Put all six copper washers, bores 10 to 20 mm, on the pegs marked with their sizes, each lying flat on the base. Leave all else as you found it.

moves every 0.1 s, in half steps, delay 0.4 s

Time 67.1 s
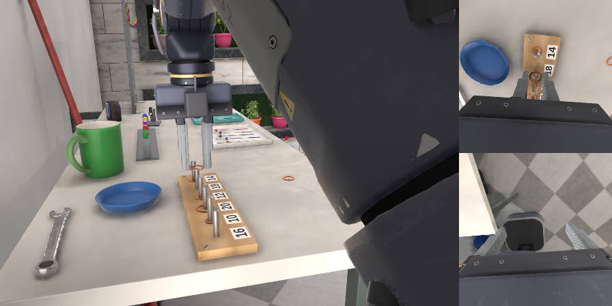C517 R595516383500600499598500521110e638450317 L484547388500600500598500522023e492468312

L501506498500500500510
L501502498500500500509
hold
hold
hold
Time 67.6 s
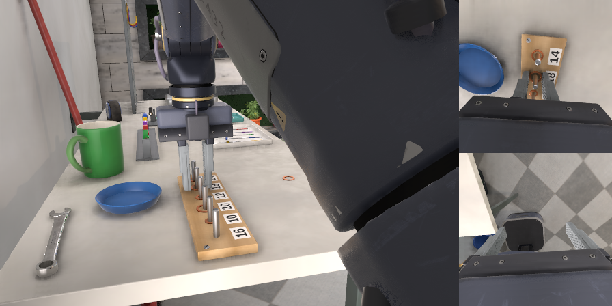C517 R595516383500600499598500521110e638450317 L484554388500600500598500522023e492470314

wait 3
L501486498
L501468498
L504446500
L510436503
L536450512
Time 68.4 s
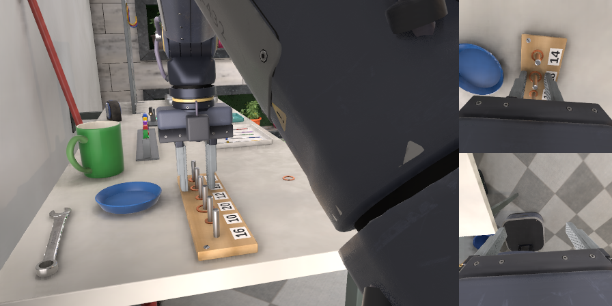C517 R595516383500600499598500521110e638450317 L484554387500600500598500522032e492470313

L564474524
L586496534
L593506537
L597510539
L595512538
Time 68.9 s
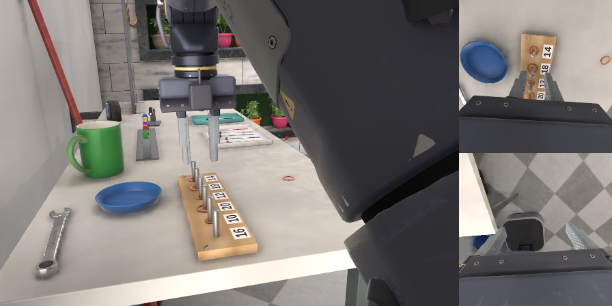C517 R595516382500600499598500521110e638450317 L489542390500600500598500522032e496467314

L590522536
L581532531
L551534520
L523530508
L504516500
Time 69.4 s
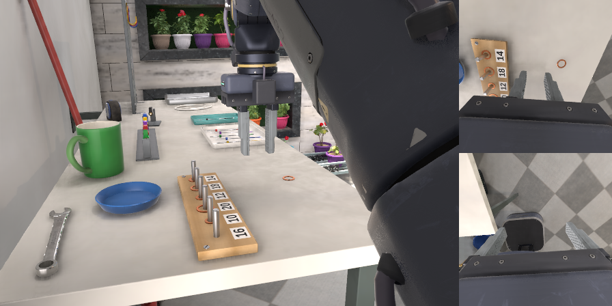C517 R595516383500600499598500521110e638450317 L514544400500600500598500522032e508473324

L501506498
hold
hold
hold
hold
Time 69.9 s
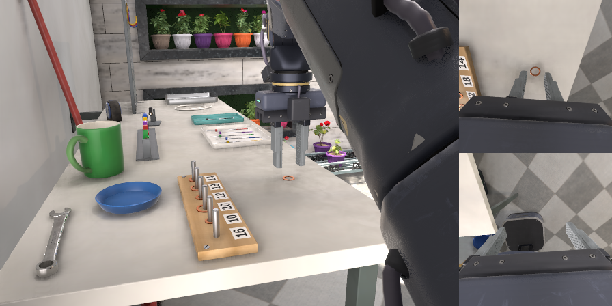C517 R595516383500600499598500521110e638450317 L523551404500600500598500522032e512477328

L497498496
hold
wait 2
L501512498
L501526498
L499530497
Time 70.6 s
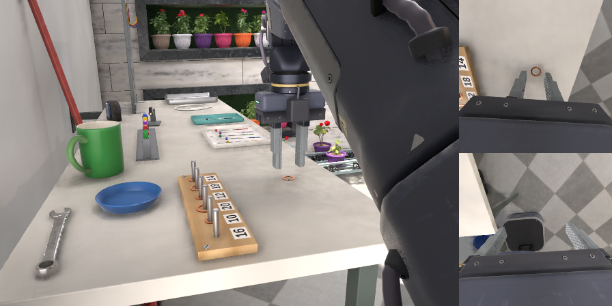C517 R595516383500600499598500521110e638450317 L523551404500600500598500522032e512477328

L499522497
L501510498
hold
L501500498500500500485
hold
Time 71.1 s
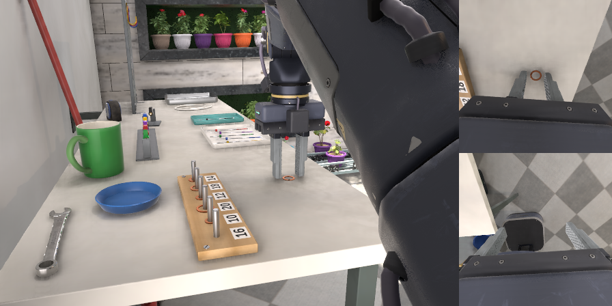C517 R595516383500600499598500521110e638450317 L523557404500600500598500522032e512478329

hold
hold
hold
hold
hold
hold
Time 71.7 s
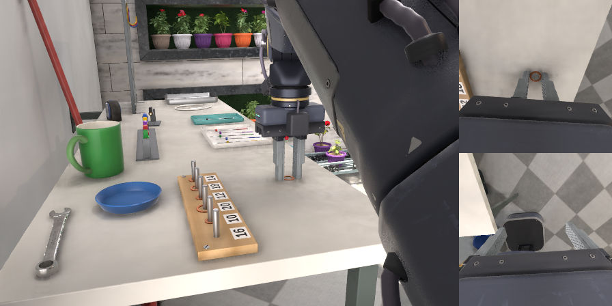C517 R595516383500600499598500521110e638450317 L523557404500600500598500522021e512478329

L499484497
L496466491
L484450471
L472448445
L458458421
L451476409
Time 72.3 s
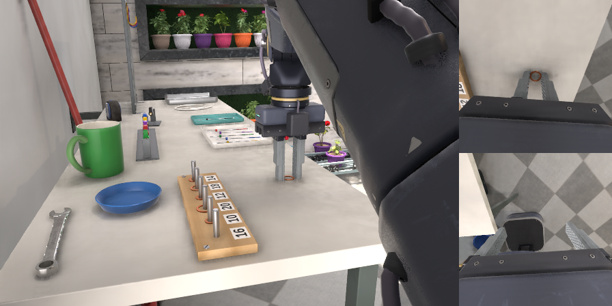C517 R595516383500600499598500521110e638450317 L523555404500600500598500522021e512477328

L448484405
L449484403
L447484402
L447486402
L447486402
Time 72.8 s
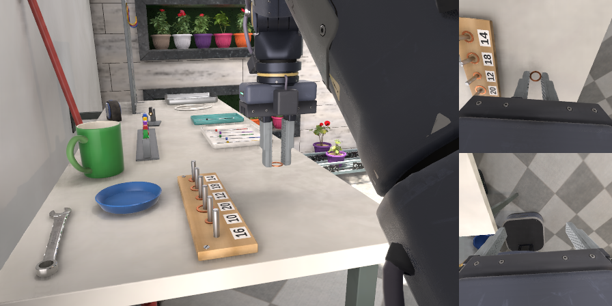C517 R595516382500600499598500521110e638450317 L513545386500600500598500522021e502461309

L448486405
L459492422
L467500438
L480510460
L489516478
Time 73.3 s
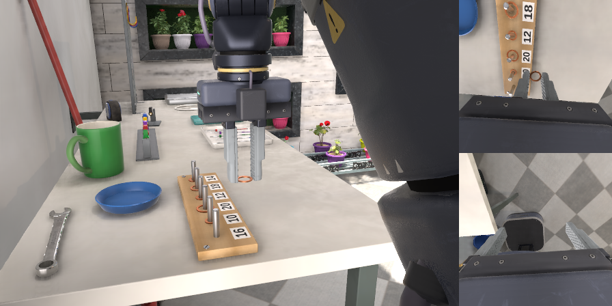C517 R595516382500600499598500521110e638450317 L499542360500600501598500522021e496451285

L497512489
hold
hold
hold
hold
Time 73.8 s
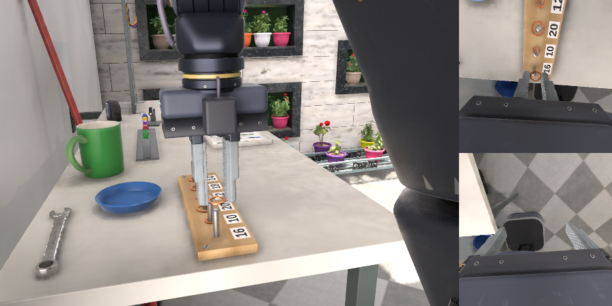C517 R595516383500600499598500521110e638450317 L492544348500600500598500521021e495450278

hold
hold
L500498500
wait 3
L501508498
L501518498
L501532498
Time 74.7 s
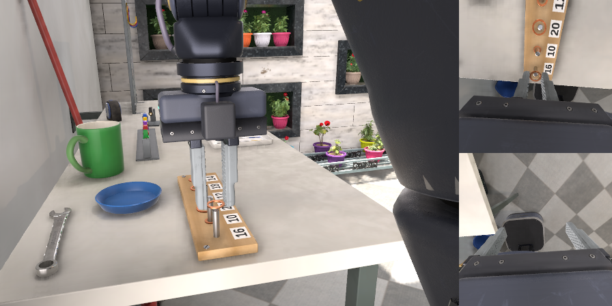C517 R595516383500600499598500521110e638450317 L492544348500600500598500521021e495450278

L501538498
L501534498
L501524498
L501514498
L501506498500500500510
L501502498500500500507
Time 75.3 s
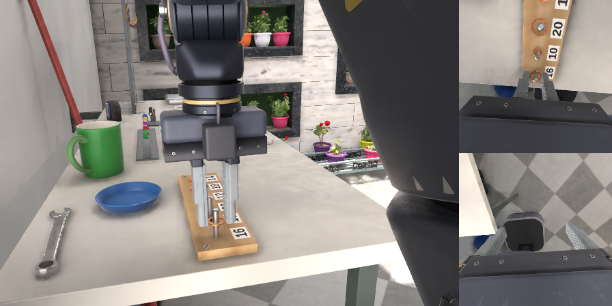C517 R595516383500600499598500521110e638450317 L492551348500600500598500522021e494451282

L501500498
hold
hold
hold
hold
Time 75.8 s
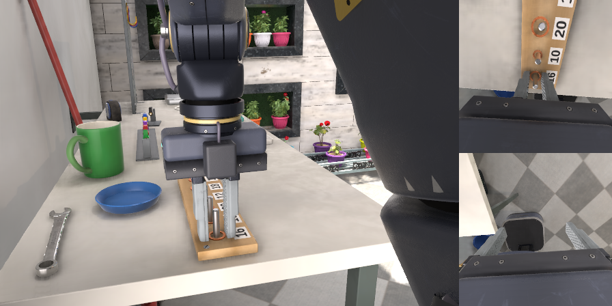C517 R595516382500600499598500521110e638450317 L492554348500600500598500522021e494451283

hold
L501486498
L501468498500500500540
L501438498502500501540
L502416496500500500540
L504404488500500500540
L507404474500500500540
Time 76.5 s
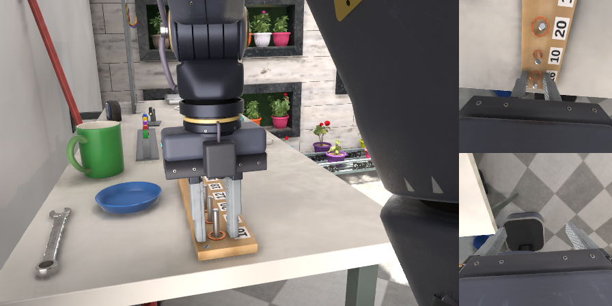C517 R595516383500600499598500521110e638450317 L492552348500600500598500522028e494451282

L510412455500500500540
L513428446500500500540
L511450454498500499540
L507470470498500499540
L503486486500500500540
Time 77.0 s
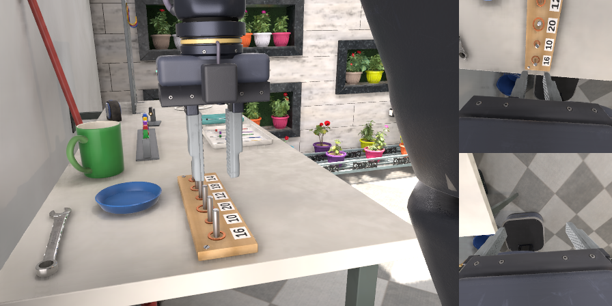C517 R595516383500600499598500521110e638450317 L493532346500600500598500521028e496448271

L503496495500500500540
L501500498500500500534
hold
hold
hold
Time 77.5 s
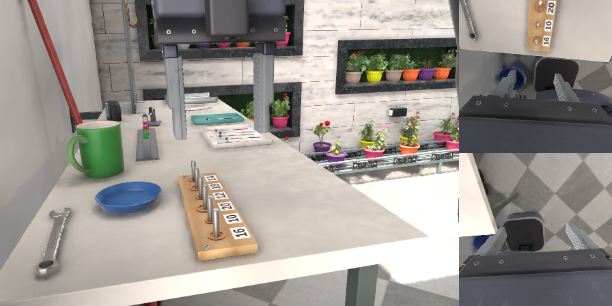C517 R595516383500600499598500521110e638450317 L495520336500600501598500522083e497447259

hold
hold
hold
hold
hold
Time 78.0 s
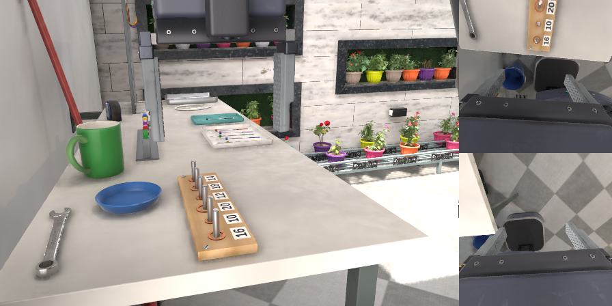C517 R595516383500600499598500521110e638450317 L495520336500600500598500522110e497447259

hold
hold
hold
hold
hold
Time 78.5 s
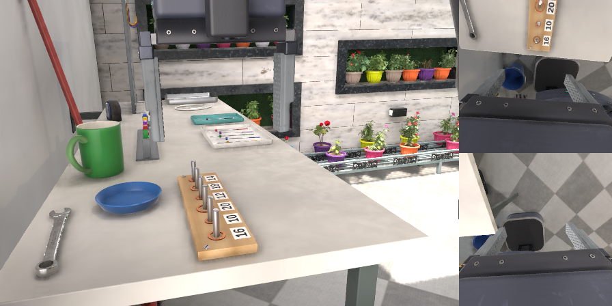C517 R595516383500600499598500521110e638450317 L495520336500600500598500522110e497447259

done
